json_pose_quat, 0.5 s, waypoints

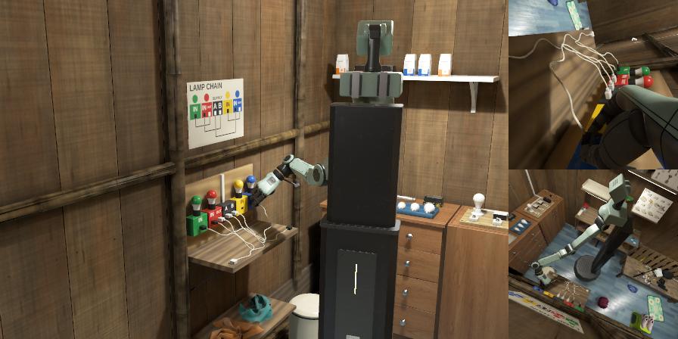R 483 581 125, 14 64 -76, -98 19 -3, 7, tips 21 38 148, 22 75 150, 8 54 76, -13 52 67. Base. Camera -1783 -186 843, 92 32 -22, 32 -95 0
{"arm": {"position": [0.483, 0.581, 0.125], "rotation": [0.276, -0.600, 0.721, 0.212], "gripper": 0.007, "thumb": [0.021, 0.038, 0.148], "index": [0.022, 0.075, 0.150], "middle": [0.008, 0.054, 0.076], "ring": [-0.013, 0.052, 0.067]}, "base": [0.000, 0.000, 0.000]}

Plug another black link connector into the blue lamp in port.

{"arm": {"position": [0.485, 0.595, 0.124], "rotation": [0.284, -0.619, 0.703, 0.205], "gripper": 0.000, "thumb": [0.022, 0.061, 0.141], "index": [0.025, 0.052, 0.142], "ring": [-0.013, 0.052, 0.068]}}
